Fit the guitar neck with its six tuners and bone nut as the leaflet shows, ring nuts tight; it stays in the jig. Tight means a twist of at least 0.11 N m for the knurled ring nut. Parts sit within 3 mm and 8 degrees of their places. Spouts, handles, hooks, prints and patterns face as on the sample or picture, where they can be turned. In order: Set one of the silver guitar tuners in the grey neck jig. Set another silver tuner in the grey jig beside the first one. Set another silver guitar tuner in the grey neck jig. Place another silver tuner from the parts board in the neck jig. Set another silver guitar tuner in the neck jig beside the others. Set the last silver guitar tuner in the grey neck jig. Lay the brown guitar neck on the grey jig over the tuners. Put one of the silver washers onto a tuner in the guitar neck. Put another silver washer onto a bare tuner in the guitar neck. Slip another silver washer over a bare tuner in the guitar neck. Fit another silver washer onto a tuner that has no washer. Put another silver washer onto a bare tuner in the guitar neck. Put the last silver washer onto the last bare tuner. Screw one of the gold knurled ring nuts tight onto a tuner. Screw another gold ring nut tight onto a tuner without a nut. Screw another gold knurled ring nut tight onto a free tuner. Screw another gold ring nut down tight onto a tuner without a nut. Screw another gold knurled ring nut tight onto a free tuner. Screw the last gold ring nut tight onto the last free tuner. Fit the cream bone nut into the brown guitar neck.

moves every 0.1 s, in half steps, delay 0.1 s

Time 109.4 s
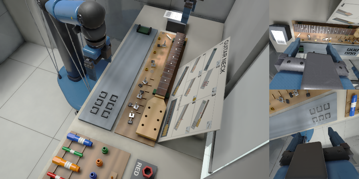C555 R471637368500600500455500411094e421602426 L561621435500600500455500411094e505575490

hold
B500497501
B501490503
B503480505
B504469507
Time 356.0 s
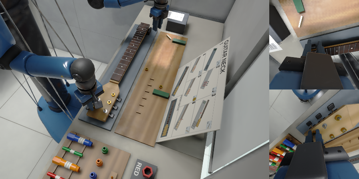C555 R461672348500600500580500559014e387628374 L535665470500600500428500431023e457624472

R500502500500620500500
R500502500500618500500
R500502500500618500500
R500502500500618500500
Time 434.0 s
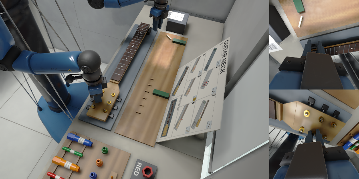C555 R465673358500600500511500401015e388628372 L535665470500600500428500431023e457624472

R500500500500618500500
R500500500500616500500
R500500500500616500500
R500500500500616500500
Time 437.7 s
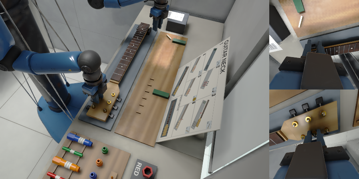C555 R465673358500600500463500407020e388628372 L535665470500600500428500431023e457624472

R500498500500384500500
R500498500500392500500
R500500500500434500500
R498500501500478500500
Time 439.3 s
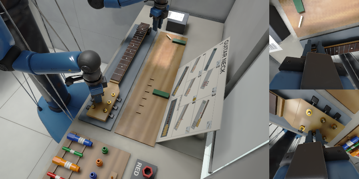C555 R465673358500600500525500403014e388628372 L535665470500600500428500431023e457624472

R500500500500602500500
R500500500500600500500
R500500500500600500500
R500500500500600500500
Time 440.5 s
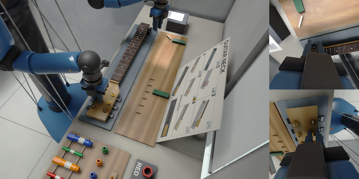C555 R465673358500600500404500527015e388628372 L535665470500600500428500431023e457624472

hold
hold
R500500500500546500500
R500500500500584500500
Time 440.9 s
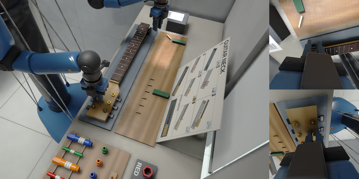C555 R465673357500600500409500541014e388628372 L535665470500600500428500431023e457624472

R500500500500560500500
R500500500500524500500
hold
hold
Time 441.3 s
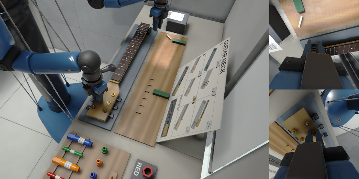C555 R465673358500600500423500564014e388628372 L535665470500600500428500431023e457624472

R500500500500500500510
R500500500500500500509
hold
hold
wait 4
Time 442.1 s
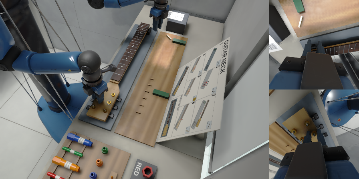C555 R465673358500600500423500564023e388628372 L535665470500600500428500431023e457624472

R497484493500498500500 L517500503500506500493
R493472481500496500500 L539500503500514500500
R487470455500490500500 L570502507500524500500
R479474428500482500500 L588508509500530500500
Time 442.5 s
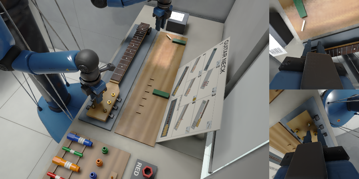C555 R464669354500600500421500562023e388628372 L541665470500600500423500436023e461623472

R474484408498478501500 L574526507500526500500
R472492398498476501500 L546542504500516500500
R468498396500474500500 L521544503501508497500
R465500395500472500500 L505536502501502497500
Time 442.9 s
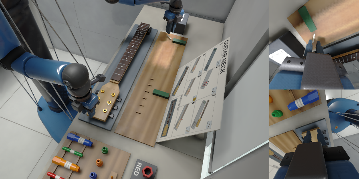C555 R458666334500600501412500548023e391628373 L555672472499600500413499450016e475617472

R466500392498472501500 L497522499
R469500393498474501500
R471500397498476501500
R472500405498476501500
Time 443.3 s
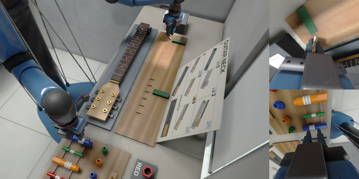C555 R451666311501600501404500529023e398628368 L555676472500600500413500450016e476617472

R480500430498482501500
R486498456498490501500
R492498479
R497500495498498501500
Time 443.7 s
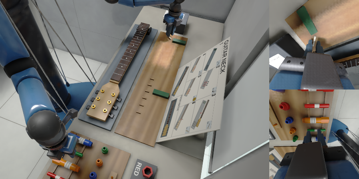C555 R447666297500600501402500518023e403627361 L555676472500600500413500450016e476617472

hold
hold
hold
L500510500
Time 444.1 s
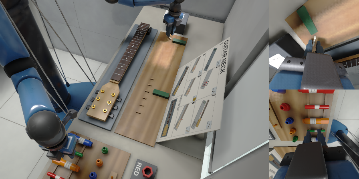C555 R447666297500600500401500517023e403627360 L555676472500600500413500450016e476617472

L498520501
L499522503
L501518502
L500508500
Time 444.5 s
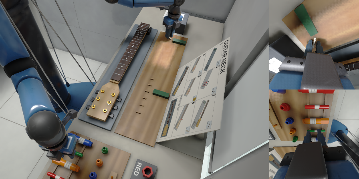C555 R447666297500600500401500517023e403627360 L555680472500600500413500450016e476617472

hold
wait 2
L500500500500500500484
hold
hold
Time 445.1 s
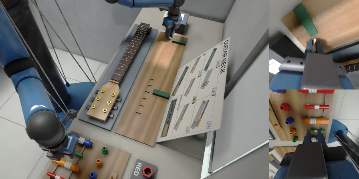C555 R447666297500600500401500517023e403627360 L555681472500600500413500450016e476617472

hold
hold
hold
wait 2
L500482500
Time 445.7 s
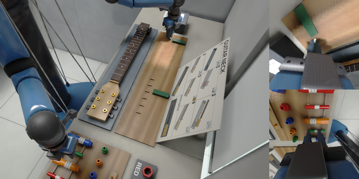C555 R447666297500600500401500517023e403627360 L555681472500600500413500450005e476617472

L499464498
L490448487500498500500
L476440474500494500500
L459450451500490500500
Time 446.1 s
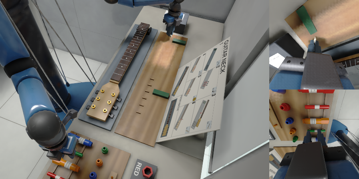C555 R447666297500600500401500517023e403627360 L554674471500600500414500450005e474617472

L443470432498486501500
L435486420498482501500
L431496415501482502500
L428500415501482502500
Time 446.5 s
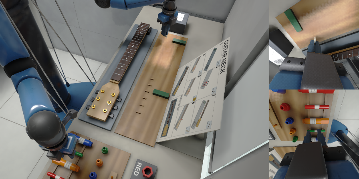C555 R447666297500600500401500517023e403627360 L543666457501600500419500441005e465622468

L428500415498480501500
L428500415498480501500
L428500415498480501500
L430502414498482501500
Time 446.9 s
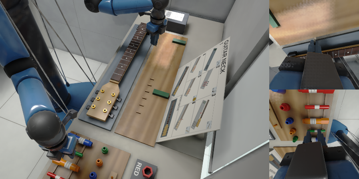C555 R447666297500600500401500517023e403627360 L527666438500600501429500430005e454625464

L429502412498482501500
L429500412498480501500
L430500414498480501500
L427500413500480500500
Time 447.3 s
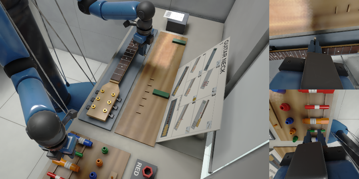C555 R447666297500600500401500517023e403627360 L512666419500600500440500420005e447626462

L427500413500482500500
L429500412498482501500
L430502414499480503500
L432500417499480503500
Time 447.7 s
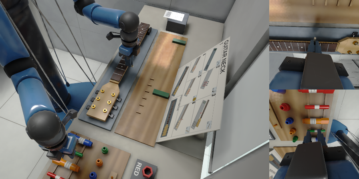C555 R447666297500600500401500517023e403627360 L496666400501600501452501412005e444626458

L439500423498484501500
L455500442498488501500
L472500465498492501500
L488500484
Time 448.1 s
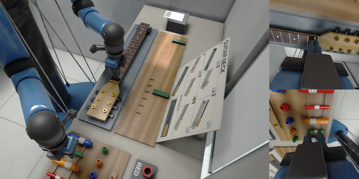C555 R447666297500600500401500517023e403627360 L483666384500600501464501407005e444625451

hold
L500500500
hold
hold
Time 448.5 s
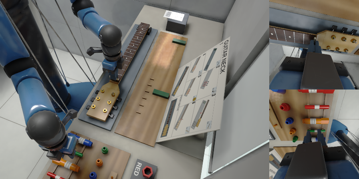C555 R447666297500600500401500517023e403627360 L481666382500600500465500406005e444625450

hold
hold
L500506500
L500514500
L498514501
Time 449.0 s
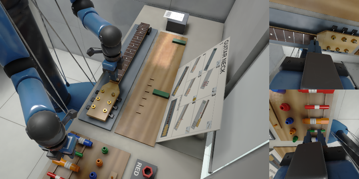C555 R447666297500600500401500517023e403627360 L481667382500600500465500406005e444625450

L498510501
L500508500
L500506500
L501504502
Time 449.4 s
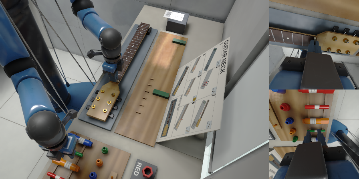C555 R447666297500600500401500517023e403627360 L481669382500600500465500406005e443625451

hold
L501502502
L500502500
L500504500
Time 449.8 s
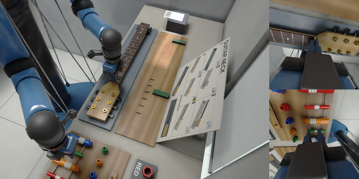C555 R447666297500600500401500517023e403627360 L481670382500600500465500406005e443625451

L500504500
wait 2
L500506500
L500510500
L500510500
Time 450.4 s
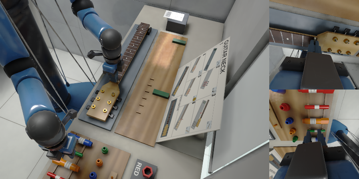C555 R447666297500600500401500517023e403627360 L481670382500600500465500406005e443625451

L500510500
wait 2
L500512500
L500514500
hold
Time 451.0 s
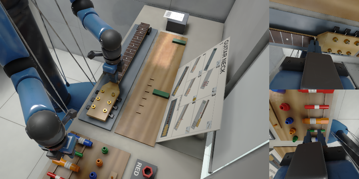C555 R447666297500600500401500517023e403627360 L481671382500600500465500406005e443625451

hold
L500510500
R502500499 L498504501
L498500501
L500498500
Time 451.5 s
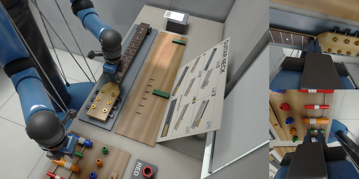C555 R447666297500600500401500517023e403627360 L481671382500600500465500406005e443625451

hold
hold
L500496500500498500511
hold
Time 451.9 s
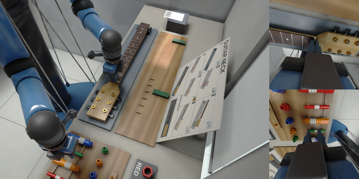C555 R447666297500600500401500517023e403627360 L481671382500600500465500406005e443625451

hold
hold
hold
L498500501
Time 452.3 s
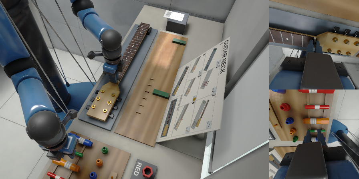C555 R447666297500600500401500517023e403627360 L481670382500600500466500406016e443625451

hold
hold
hold
R500500500500500500540 L501490502500500500540
R500500500500500500540 L501480502500500500540
